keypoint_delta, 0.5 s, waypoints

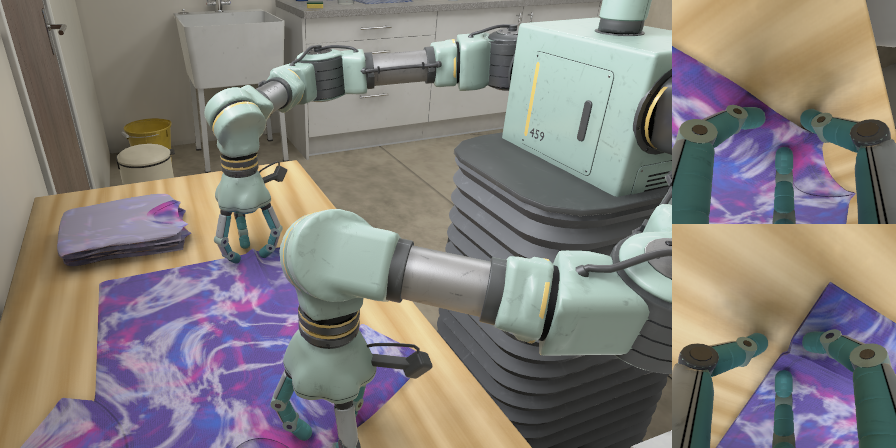R -158 493 797, 0 100 -1, 35 -1 -94, 38, tips 0 -25 147, 24 14 146, -24 14 147. L -8 493 406, 0 100 0, 36 0 -93, 39, tips 0 26 146, 25 -14 146, -25 -14 146. Base. Camera 509, 0 49 87, 100 0 0

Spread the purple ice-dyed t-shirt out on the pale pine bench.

R501504496506499487495499517t500510500i493496500m508496500 L498503504496499513507499486t500490500i493504500m505503500
